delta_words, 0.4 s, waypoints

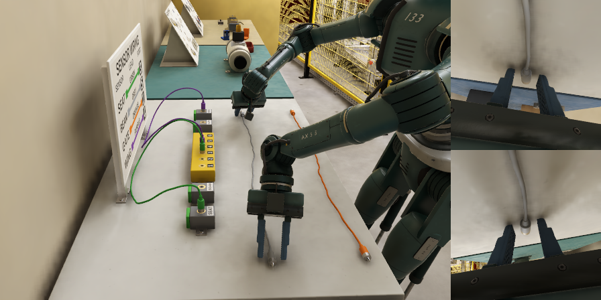R 65 552 1391, -16 75 65, -98 -2 -21, 34. L 95 551 636, -9 75 -65, 99 0 -14, 34. Base. Camera 568, 0 45 89, 100 0 0

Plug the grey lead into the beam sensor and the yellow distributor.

R down 5 near 1 tipaway 0 close 34 L down 4 away 1 tipaway 0 close 34 B500500500
